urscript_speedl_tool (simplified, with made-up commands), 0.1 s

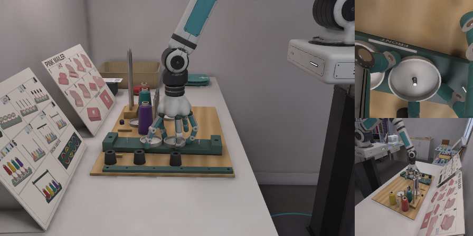R -6 428 955, 0 100 0, 74 0 -67, 65, tips 0 -41 146, 90 -29 144, 24 33 146, -23 32 146, -90 -29 144. Base. Camera 471, 0 35 94, 100 -1 0

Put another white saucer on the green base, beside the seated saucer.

speedl(in_tool([-0.004, 0.002, -0.006, 0.00, 0.00, 0.00]), a=5)
rq_move(147)
set_thumb([0.000, 0.000, 0.000])
set_index([0.000, 0.000, 0.000])
set_middle([0.000, 0.000, 0.000])
set_ring([0.000, 0.000, 0.000])
set_little([0.000, 0.000, 0.000])
set_base([0.000, 0.000, 0.00])
